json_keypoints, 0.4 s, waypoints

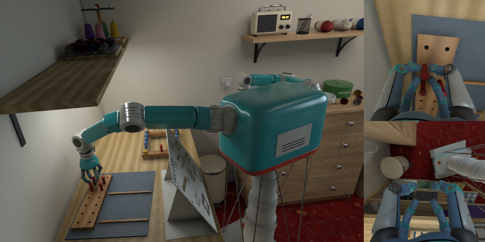R 367 -136 147, -2 1 -100, -50 87 2, 40, tips 0 -27 123, 27 0 123, 0 26 123, -26 0 123. L 314 758 59, 0 0 -100, 41 -91 0, 26, tips 0 20 123, 20 0 123, 0 -20 123, -20 0 123. Base. Camera -718 775 792, 81 -38 -44, -45 -89 -5
{"right": {"points": [369.3, -137.2, 267.0, 381.7, -161.8, 146.4, 352.0, -110.0, 147.6], "thumb": [0.0, -26.7, 123.0], "index": [26.7, 0.0, 123.3], "middle": [0.0, 26.4, 123.0], "ring": [-26.5, 0.0, 122.7]}, "left": {"points": [313.4, 758.1, 178.9, 323.1, 736.9, 58.9, 304.1, 779.3, 58.9], "thumb": [0.0, 19.8, 123.3], "index": [19.7, 0.0, 122.7], "middle": [0.0, -20.1, 123.3], "ring": [-20.1, 0.0, 123.2]}, "base": [0.0, 0.0, 0.000]}

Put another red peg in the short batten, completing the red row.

{"right": {"points": [369.4, -137.1, 266.9, 381.7, -161.7, 146.4, 352.0, -109.9, 147.6], "index": [26.8, 0.0, 123.2], "middle": [0.0, 26.3, 123.0], "ring": [-26.9, 0.0, 122.9]}, "left": {"points": [314.3, 756.7, 178.7, 321.5, 740.8, 58.7, 307.2, 772.6, 58.7], "thumb": [0.0, 12.9, 123.4], "index": [14.3, 0.0, 123.0], "middle": [0.0, -15.1, 123.3], "ring": [-15.1, 0.0, 123.2]}, "base": [0.0, 0.0, 0.001]}
